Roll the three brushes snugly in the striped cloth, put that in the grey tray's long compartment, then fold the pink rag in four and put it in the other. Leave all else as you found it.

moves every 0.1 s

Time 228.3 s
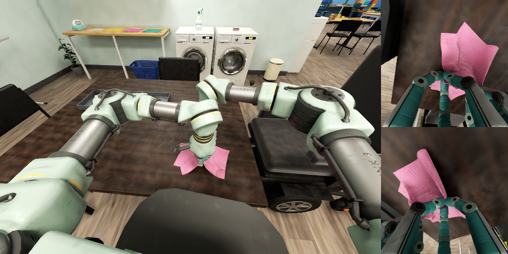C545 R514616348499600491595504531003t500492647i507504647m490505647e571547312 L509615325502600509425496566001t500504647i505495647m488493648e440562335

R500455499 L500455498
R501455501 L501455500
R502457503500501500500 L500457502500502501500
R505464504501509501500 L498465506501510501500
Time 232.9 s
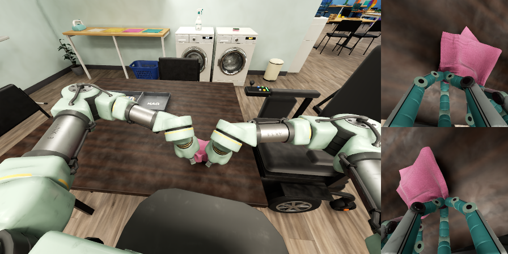C545 R522625329498596529532529410003t500492647i507504647m490505647e593563304 L499625334514595527565471570001t500504647i504495647m488493648e423557333

R494510468489500502500 L494510469489501502500
R495508473490500502500 L495508474491501502500
R497504482 L497505482494500501500
hold
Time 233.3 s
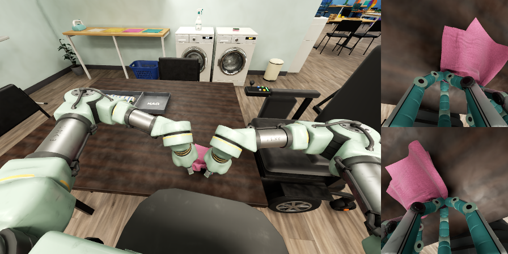C545 R521628319495598519532519407003t500492647i507504647m490505647e593566304 L497628325512598517566480572001t500504647i504495647m488493648e423560333

R499500496
L500499499499500500500
hold
hold
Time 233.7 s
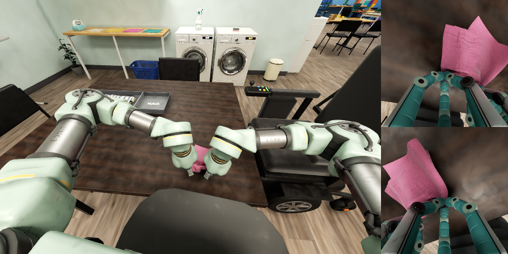C545 R520629319495598518532518407003t500492647i507504647m490505647e593567304 L497629324512598515566481573001t500504647i504495647m488493648e423561333

L500499499
R501494501 L500494500
R501484503 L501484502
R502473506 L501473505
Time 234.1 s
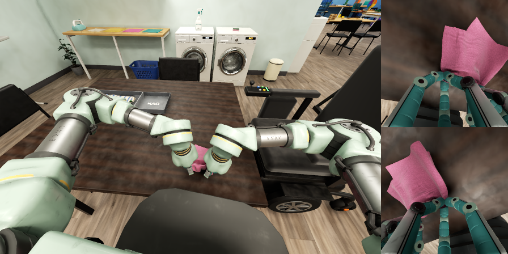C545 R520626319495598518532519407003t500492647i507504647m490505647e593566304 L497626324512598515566481573001t500504647i504495647m488493648e423560333

R502465508 L502465508
R503460511 L502460511
R503459514 L503458514
R504457519 L504457518
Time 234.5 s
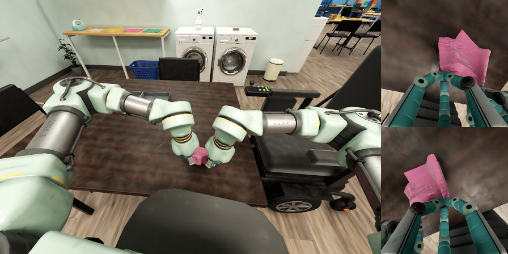C545 R521614323495598518532518407003t500492647i507504647m490505647e593558304 L498614328512598515566481573001t500504647i504495647m488493648e422552333

R505457524499500500500 L506456523499500501500
R506456528 L507456528
R507456531 L507456531
R507456532499500501500 L507457533499500500500
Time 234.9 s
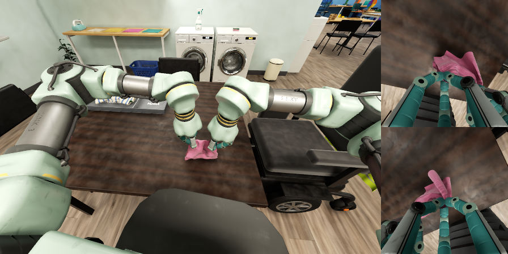C545 R523601332495598517531518407003t500492647i507504647m490505647e594548304 L499601337511598514566482573001t500504647i504495647m488493648e423543332

R507457533 L507457532498500500500
R506462530499500501500 L507462529
R505469524499500500500 L506468523
R504479516 L504478516
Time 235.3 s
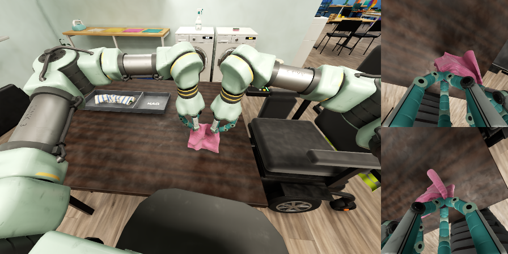C545 R525590342495599515531516406003t500492647i507504647m490505647e592539304 L501590346511599512566484573001t500504647i504495647m488493648e425535331

R502487508
hold
hold
L500498499
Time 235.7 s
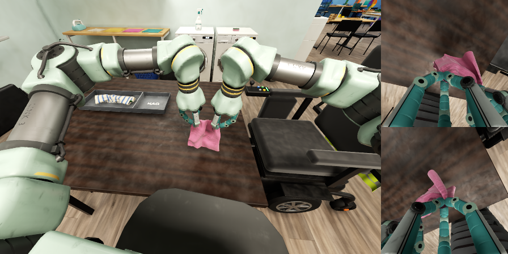C545 R525588343495599515531516406003t500492647i507504647m490505647e591537304 L502588348511599512566483573001t500504647i504495647m488493648e426533331

hold
hold
L500499499
hold
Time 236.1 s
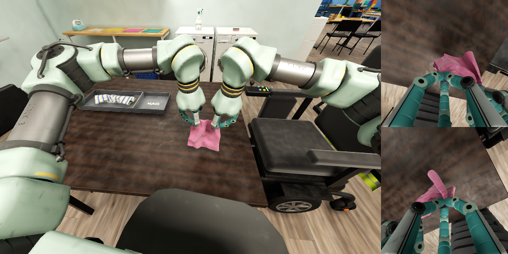C545 R525588343495599515531516406003t500492647i507504647m490505647e591537304 L502587348511599512566483573001t500504647i504495647m488493648e426533331

hold
hold
hold
hold
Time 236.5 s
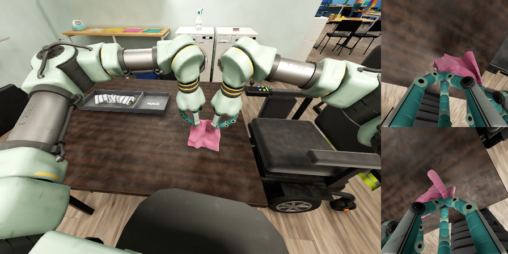C545 R525588343495599515531516406003t500492647i507504647m490505647e591537304 L502588348511599512566483573001t500504647i504495647m488493648e426533331

hold
hold
hold
hold
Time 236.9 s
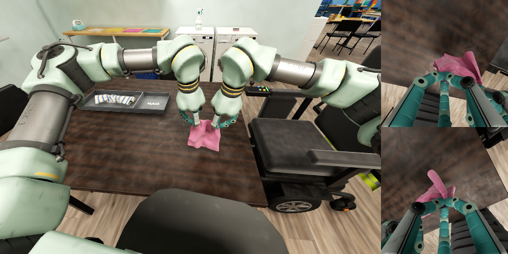C545 R525588343495599515531516406003t500492647i507504647m490505647e591537304 L502588348511599512566483573001t500504647i504495647m488493648e426533331

hold
B500504501
B499515503
R499499499 B498530506
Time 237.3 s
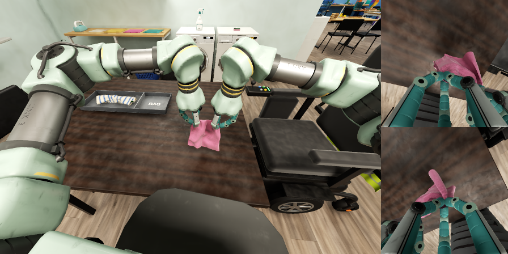C545 R525588343494599515531516406003t500492647i507504647m490505647e590537304 L501588348510599512566484573001t500504647i504495647m488493648e425533331

B497544508
B496555511
B495560512
B495559512
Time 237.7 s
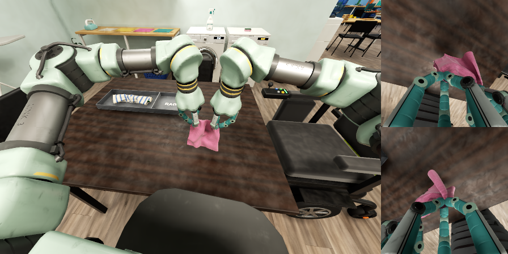C545 R525588343495599515532516406003t500492647i507504647m490505647e595537303 L502588348512599512566483573001t500504647i504495647m488493648e429534331

B496553510
B497543508
L505498498500500501500 B498528506
R504499499500500501500 B499513503
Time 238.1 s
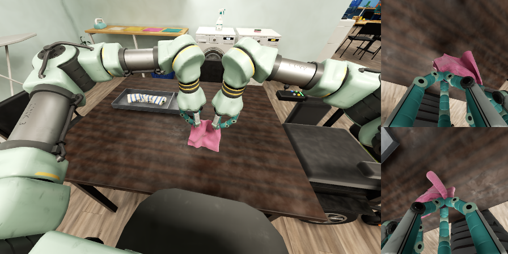C545 R527588343495599515532516406003t500492647i507504647m490505647e595537303 L503588348512599512566483573001t500504647i504495647m488493648e429533331

B501510503
B504521504
B506537507
B508550510
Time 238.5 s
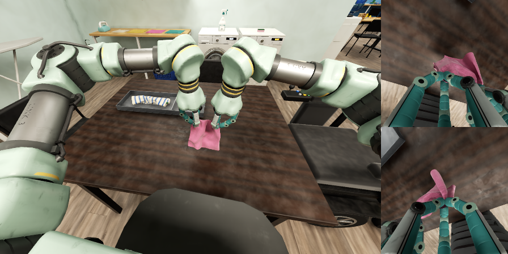C544 R524588344493599515531517406003t500492647i507504647m490505647e591537303 L500587348510599513566484573001t500504647i504495647m488493648e426533331

R489499501 L488501502 B509558513
B509560513
B508556511
B507545509
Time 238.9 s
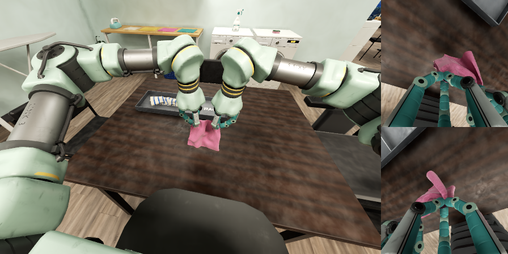C545 R526588343495599515532516406003t500492647i507504647m490505647e596537302 L502588348511599512566483573001t500504647i504495647m488493648e430533330

B505531507
B502515504
hold
hold
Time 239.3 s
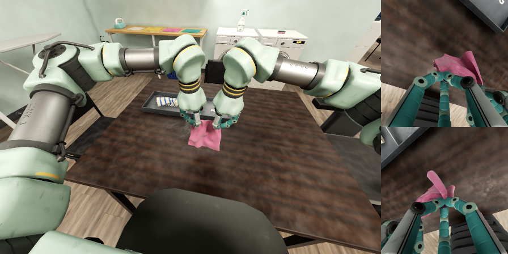C545 R527588343495599515531516406003t500492647i507504647m490505647e593537303 L503588348511599512566484573001t500504647i504495647m488493648e427533331

hold
hold
hold
hold
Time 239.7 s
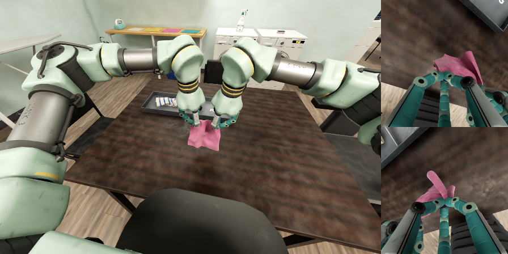C545 R526588343495599515531516406003t500492647i507504647m490505647e592537303 L502588348511599512566484573001t500504647i504495647m488493648e426533331

hold
hold
hold
hold
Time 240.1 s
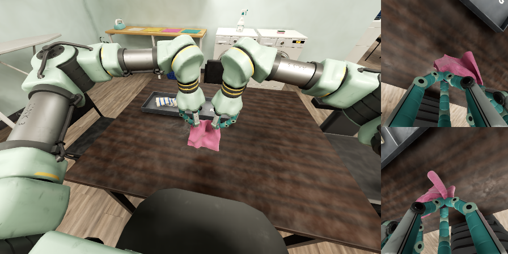C545 R526588343494599515531516406003t500492647i507504647m490505647e591537304 L502588348511599512566484573001t500504647i504495647m488493648e426533331

hold
hold
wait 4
R504499509502500500500 L503499509502500500500
R507499520504500499500 L508499521503500499500
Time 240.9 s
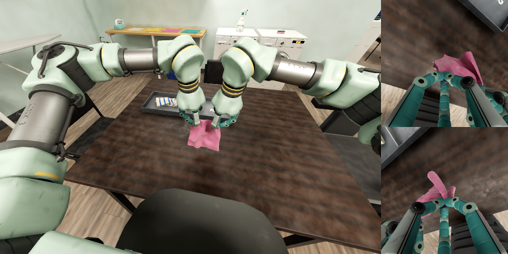C545 R526588344495599516531517407003t500492647i507504647m490505647e592537304 L502588349511599513566483573001t500504647i504495647m488493648e426533331

R513499537507500499500 L514498538506500499500
R518498550508500498500 L519498550508500498500
R522498559510500498500 L521498559510500498500
R524498564511500498500 L523498564511500498500
